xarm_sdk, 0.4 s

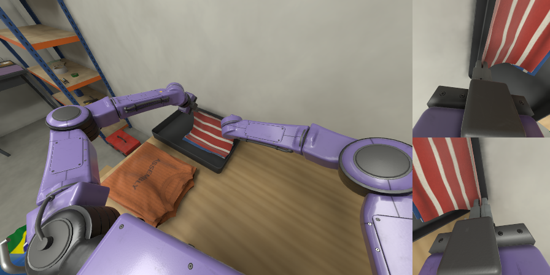R 647 101 968, 76 12 -64, 65 -12 75, 6. L 686 320 979, 63 -12 -77, -76 14 -64, 2. Base. Head 22 48. Camera 123 30 1445, 62 25 -74, 38 -93 0
right.set_servo_cartesian([646.7, 101.1, 968.4, 130.3, -9.9, 90.6])
right.set_gripper_position(56)
left.set_servo_cartesian([686.3, 320.2, 978.6, -140.1, -0.2, -100.5])
left.set_gripper_position(18)
base.move(0.0, 0.0, 0.0)
head.move(22.0, 48.0)

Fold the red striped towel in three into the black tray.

right.set_servo_cartesian([673.3, 96.7, 940.2, 129.5, -9.5, 90.7])
right.set_gripper_position(43)
left.set_servo_cartesian([712.9, 315.2, 951.9, -140.0, -0.1, -100.5])
left.set_gripper_position(0)
base.move(-0.1, 0.0, 0.0)
head.move(21.9, 47.9)
